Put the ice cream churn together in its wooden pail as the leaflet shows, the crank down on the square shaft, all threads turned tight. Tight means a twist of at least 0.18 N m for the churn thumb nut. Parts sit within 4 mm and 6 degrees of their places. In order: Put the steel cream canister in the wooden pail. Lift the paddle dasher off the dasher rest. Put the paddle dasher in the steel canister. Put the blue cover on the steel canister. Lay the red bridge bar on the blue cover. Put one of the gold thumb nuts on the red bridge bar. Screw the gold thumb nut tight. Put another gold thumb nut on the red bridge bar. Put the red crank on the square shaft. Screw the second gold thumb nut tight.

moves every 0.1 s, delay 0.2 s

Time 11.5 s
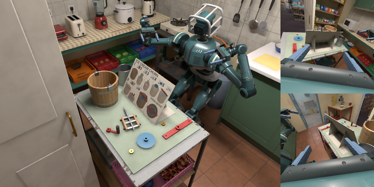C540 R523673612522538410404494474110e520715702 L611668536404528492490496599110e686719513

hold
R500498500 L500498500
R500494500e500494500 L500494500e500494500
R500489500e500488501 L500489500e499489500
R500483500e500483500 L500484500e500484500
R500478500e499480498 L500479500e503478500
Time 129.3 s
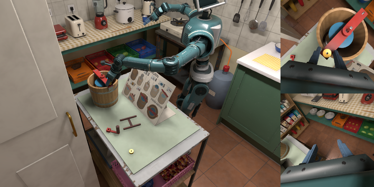C540 R512662680425565517522500598065e606645722 L447699511460590516538501592042e540644477

L502502499493500485500
L502502500494500485500
L501502499494500486500
L501502499494500487500
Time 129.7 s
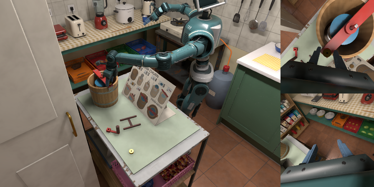C540 R512662681426565517522500598065e606645722 L448700511482598507538501592042e531642487

L501501500495500490500
L501501500498500494500
L500500500499500498500
L500500500
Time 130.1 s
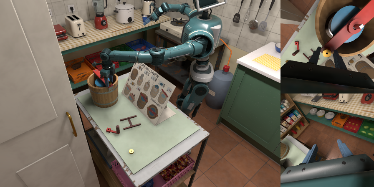C540 R512662681426565517522501598065e606645722 L448700511499600500538501592042e523642499

hold
L500500499500497500493
L500500499500479500500
L500499500500459500500
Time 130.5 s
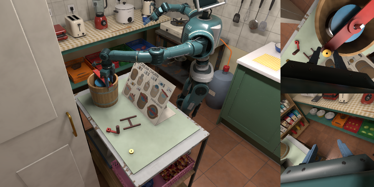C540 R512662681425565517522501598065e606645722 L448700511500600499537501593041e522642501

L500499500500451500500
L500499500500449500500
L500499499500449500500
L500499499500450500500
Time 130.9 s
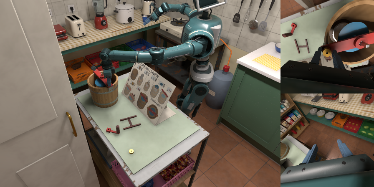C540 R512662681426565517522501598065e606645722 L448700511500600499479500598035e522642500

Re500500501 L500499499500450499500e500495501
L500499500500449499500
L501499500499449499500
L501500500499450499500
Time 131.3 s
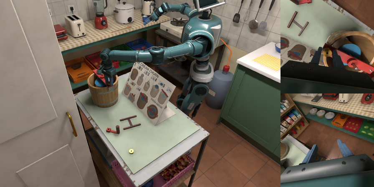C540 R512662681425565517522501598065e606645722 L448699510500600500412500547035e523640500

L500500500500449500500
L500500500500449500500
L500500499500450500500
L500500500500449499500
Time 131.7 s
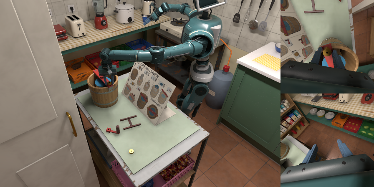C540 R512662681426565517522501598065e606645722 L449699510499600499402499481035e523640500

L500500500500449499500
L500500500500453500500
L500500500500471500500
L500500500500490500500
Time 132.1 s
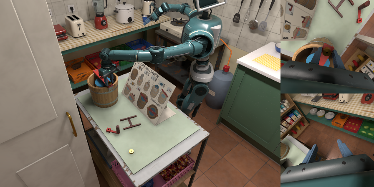C540 R512662681426565517522501598065e606645722 L449699510499600500449499414035e523640500

hold
L500501500500500500465
hold
hold
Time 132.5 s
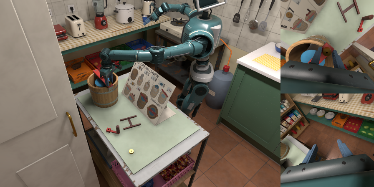C540 R512662681426565517522501598065e606645722 L449699510499600500457499410032e523640500

hold
L500500499500501500500
L500500499500508500500
L500500499500515500500
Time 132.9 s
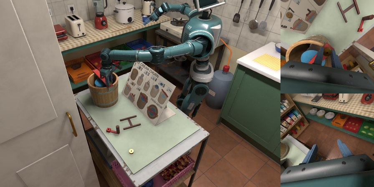C540 R512662681425565517522501598065e606645722 L449699511500600500457499410024e523640500

L500500499500518500500
L500500499500518500500
L500500499500518500500
L500500499500521500500
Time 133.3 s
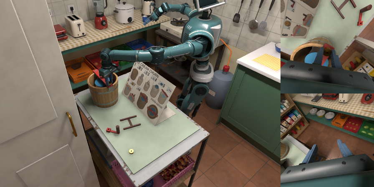C540 R512662681426565517522501598065e606645722 L449699511500600500438499421024e523640500

L500500499500534500500
L500500499500547500500
L500500499500553501500
L500500499500555501500
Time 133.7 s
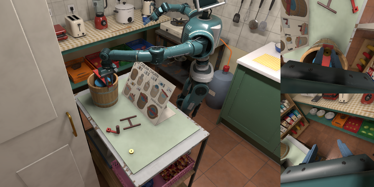C540 R512662681426565517522501598065e606645722 L449699511500600499407500464024e522641500

L500500499500555500500
L500500499500555501500
L500500499501555501500
L500500499501555500500
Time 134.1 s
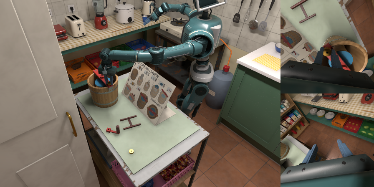C540 R512662681426565517522501598065e606645722 L449699511500600499406500535024e522641500

L500500499500555501500
L500500499500554501500
Re500500501 L500500499500554500500e500497500
L500500499501555500500
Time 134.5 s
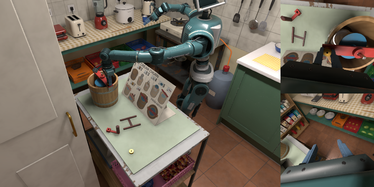C540 R512662681426565517522501598065e606645722 L449699511500600499473501596024e523642500

L500500499501555501500
L500499499501555501500
L500499499501554500500
L500499499500554500500
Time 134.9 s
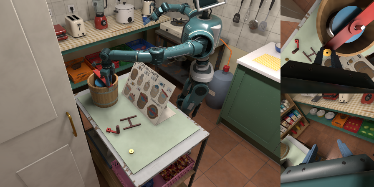C540 R512662681426565517522501598065e606645722 L449699511500600499544501590024e523641500

L500500499501555500500
L500500499501555500500
L500499499500555501500
L500499499500555501500
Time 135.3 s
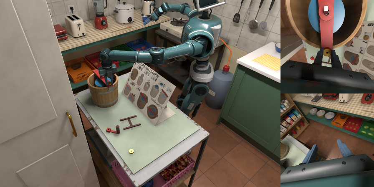C540 R512662681425565517522501598065e606645722 L449700511500600499598500518024e522642500

L500499499501555500500
L500499499501554500500
L500500499500554501500
L500500499500555501500
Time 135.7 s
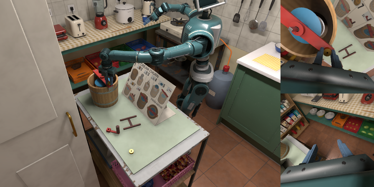C540 R512662681426565517522501598065e606645722 L449700511500600499579500439024e522642500

L500499499501555501500
L500499499501551500500
L500499499500531500500
L500499499500511501500
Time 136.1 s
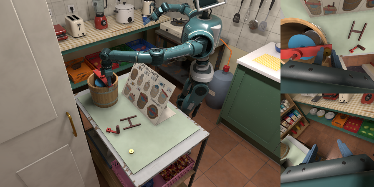C540 R512662681426565517522501598065e606645722 L449700511500600499511499401024e523643500

hold
L500499499500500500500
hold
hold
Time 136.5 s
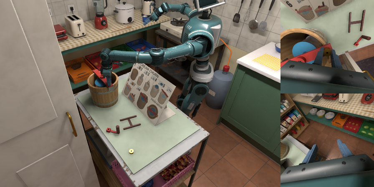C540 R512662681426565517522501598065e606645722 L449700511500600499501499400024e523643500

L500499499500499500511
hold
hold
hold
L500500501500496500500
